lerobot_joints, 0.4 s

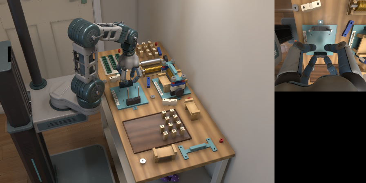R joints 50 -82 -3 128 0 56 78, 400 23 130, 0 0 -100, 71 -71 0, 42, tips 0 -31 158, 30 0 157, 0 30 157, -30 0 157. Torso joints 589. Base. Camera 73 -1135 1141, 23 70 -68, 95 -31 0
{"j1.pos": 49.6, "j2.pos": -82.1, "j3.pos": -3.3, "j4.pos": 127.9, "j5.pos": -0.3, "j6.pos": 55.6, "j7.pos": 77.9, "grip.pos": 26, "thumb_x.pos": 0.0, "thumb_y.pos": -30.7, "thumb_z.pos": 157.6, "index_x.pos": 30.5, "index_y.pos": 0.0, "index_z.pos": 157.1, "middle_x.pos": 0.0, "middle_y.pos": 30.1, "middle_z.pos": 157.2, "ring_x.pos": -30.0, "ring_y.pos": 0.0, "ring_z.pos": 157.5, "t1.pos": 589.1, "forward.pos": 0.0, "left.pos": 0.0, "turn_left.pos": 0.0}

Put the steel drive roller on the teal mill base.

{"j1.pos": 49.5, "j2.pos": -82.0, "j3.pos": -2.4, "j4.pos": 128.8, "j5.pos": -0.3, "j6.pos": 53.7, "j7.pos": 78.0, "grip.pos": 26, "thumb_x.pos": 0.0, "thumb_y.pos": -30.2, "thumb_z.pos": 157.7, "index_x.pos": 30.9, "index_y.pos": 0.0, "index_z.pos": 157.2, "middle_x.pos": 0.0, "middle_y.pos": 30.5, "middle_z.pos": 157.3, "ring_x.pos": -30.3, "ring_y.pos": 0.0, "ring_z.pos": 157.6, "t1.pos": 589.1, "forward.pos": 0.0, "left.pos": 0.0, "turn_left.pos": 0.0}
